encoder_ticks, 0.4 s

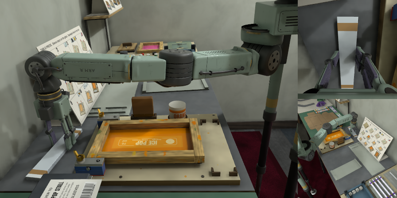R joints -41 98 91 39 84 95 99, 877 249 22, 0 0 -100, -99 14 0, 45. Torso joints 587. Base. Camera 529 888 454, 9 -90 -42, -100 -7 -7
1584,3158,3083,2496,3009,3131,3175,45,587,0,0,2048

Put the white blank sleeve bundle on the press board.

1529,3191,3045,2585,3003,3173,3135,36,587,0,0,2048
